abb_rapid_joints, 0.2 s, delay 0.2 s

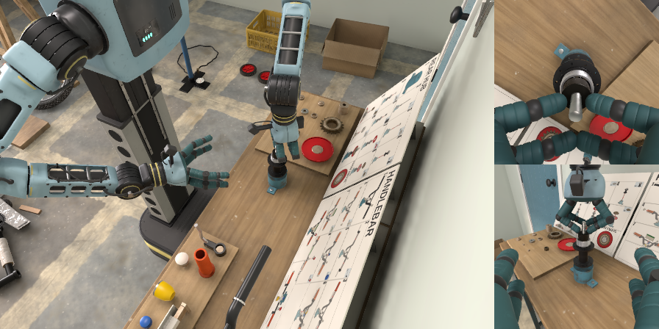R joints -38 65 -25 124 26 22 91, 319 -134 173, 63 76 -17, 77 -64 -1, 112, tips 19 -66 131, 19 66 131, -19 66 131, -19 -66 131. L joints 86 10 -113 82 -92 66 -159, 455 -3 135, 2 0 -100, -61 79 -1, 14, tips 19 15 109, 19 -16 109, -19 -7 105, -19 7 105. Torso joints 822. Base. Camera 706 -572 905, -33 51 -80, 88 48 -7
T_ROB_R: MoveAbsJ [-38.1,64.7,-24.7,123.7,26.3,21.8,91.1], vmax, fine, tool0;
T_ROB_R: g_MoveTo 111.7;
T_ROB_R: Set_thumb [18.6,-66.0,131.1];
T_ROB_R: Set_index [18.6,65.9,131.1];
T_ROB_R: Set_middle [-18.6,65.9,131.1];
T_ROB_R: Set_ring [-18.6,-65.9,131.1];
T_ROB_L: MoveAbsJ [85.9,9.8,-112.9,82.1,-91.9,65.6,-158.6], vmax, fine, tool0;
T_ROB_L: g_MoveTo 14.4;
T_ROB_L: Set_thumb [18.6,14.8,109.4];
T_ROB_L: Set_index [18.6,-15.8,109.3];
T_ROB_L: Set_middle [-18.6,-6.7,105.2];
T_ROB_L: Set_ring [-18.6,6.6,105.0];
Set_torso [822.4];
Set_base [0.0,0.0,0.0];

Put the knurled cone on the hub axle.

T_ROB_R: Set_thumb [18.6,-65.8,131.2];
T_ROB_R: Set_index [18.6,65.7,131.2];
T_ROB_R: Set_middle [-18.6,65.7,131.2];
T_ROB_R: Set_ring [-18.6,-65.7,131.2];
T_ROB_L: MoveAbsJ [86.0,9.8,-112.9,82.3,-91.9,65.7,-156.9], vmax, fine, tool0;
T_ROB_L: g_MoveTo 19.4;
T_ROB_L: Set_thumb [18.6,18.3,109.5];
T_ROB_L: Set_index [18.6,-19.3,109.5];
T_ROB_L: Set_middle [-18.6,-9.8,105.3];
T_ROB_L: Set_ring [-18.6,9.8,105.2];
Set_base [0.0,-0.1,0.0];
